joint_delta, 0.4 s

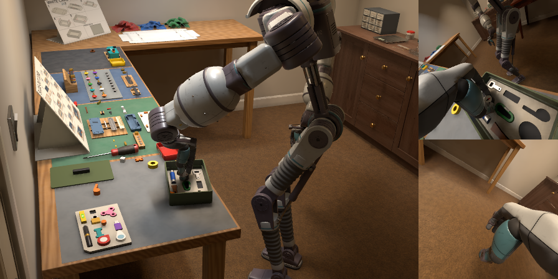R joints 11 63 -86 110 -23 -82 160, 74 -416 515, 0 -1 -100, 50 -86 1, 60, tips 21 18 153, 30 98 155, 6 98 154. L joints 87 118 -106 108 131 -64 -119, 195 635 883, 0 1 -100, -8 100 1, 11, tips 22 -37 153, 23 -80 154, 9 -56 79. Torso joints 501. Base. Camera -431 1791 1676, 38 -81 -45, -90 -43 2

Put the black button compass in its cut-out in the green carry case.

R500500500501500500500501t501500500i500500500m500500500 L501499498498503499497499t500501500i500499500m500500500 B500500500
